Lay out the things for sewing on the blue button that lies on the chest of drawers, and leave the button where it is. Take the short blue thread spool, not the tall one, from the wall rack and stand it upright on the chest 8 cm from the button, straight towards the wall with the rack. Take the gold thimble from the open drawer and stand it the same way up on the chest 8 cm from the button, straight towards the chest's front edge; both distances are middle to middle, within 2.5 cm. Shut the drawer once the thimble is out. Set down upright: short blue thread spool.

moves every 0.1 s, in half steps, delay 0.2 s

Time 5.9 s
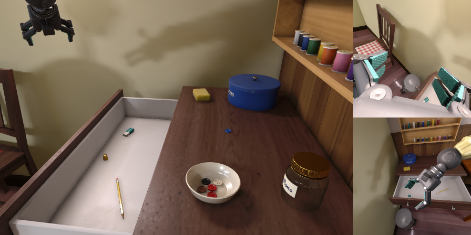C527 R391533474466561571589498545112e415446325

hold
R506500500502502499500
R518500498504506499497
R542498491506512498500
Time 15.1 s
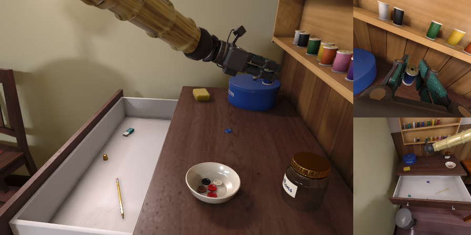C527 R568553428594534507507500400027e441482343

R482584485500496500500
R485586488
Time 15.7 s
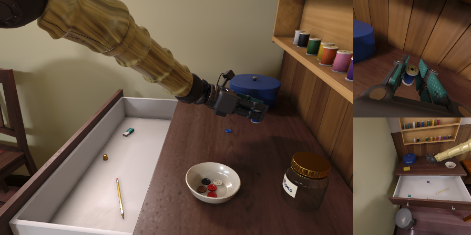C527 R562582423593534511511500401027e447494337

R496528499
R497514499
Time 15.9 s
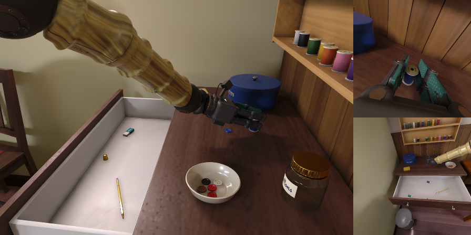C527 R562588423593534511511500401027e448498338

hold
hold
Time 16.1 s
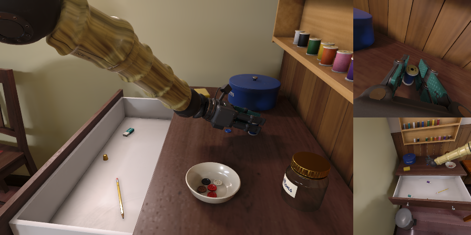C527 R561590423594534511511500401027e449500339

R500500500500500500500
hold
hold
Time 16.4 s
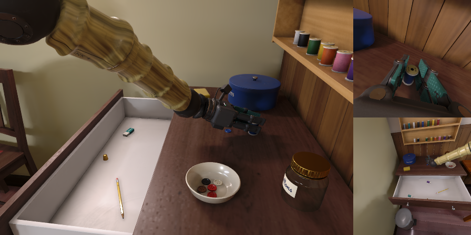C527 R561590423594534511511500401027e449500338

hold
R498498501
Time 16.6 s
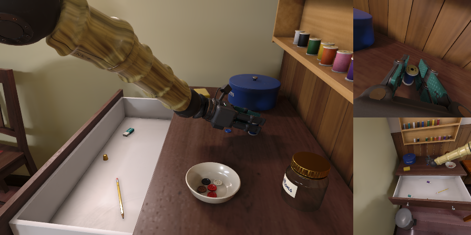C527 R561590423594534511511501401027e449500338

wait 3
R500498500500500500515
hold
hold
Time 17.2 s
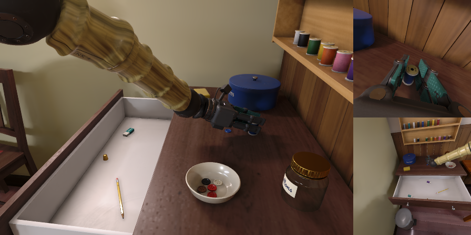C527 R561590423594534511511501401027e449500338

hold
R496498501
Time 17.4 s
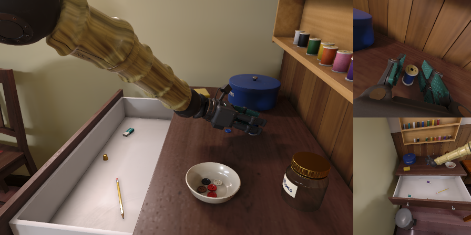C527 R562590422594534511511501401042e449500338

R487496500499500503500
R473490497
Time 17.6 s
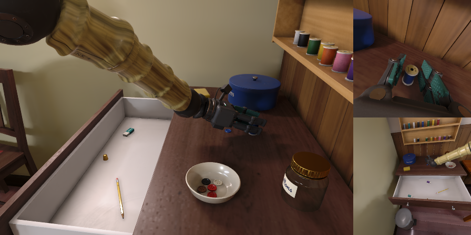C527 R561590423594534511511501401042e449500338

R454472496
R435462496499498504500
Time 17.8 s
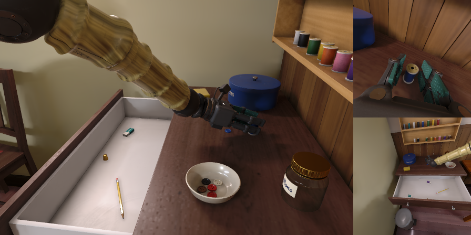C527 R560590422593535511511500401042e448499338

R417472505497498514500
R403486514496498523500
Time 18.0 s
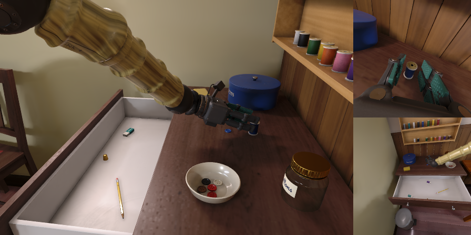C527 R554586422593535511512500401042e447496335

R397496521493496528500e473440495
R395500521492496531500
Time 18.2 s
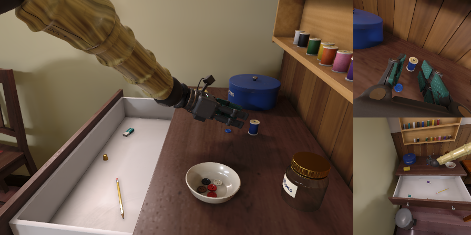C527 R544584423590541512513500401042e445490332

R391500523493496532500
R391502523493496534500
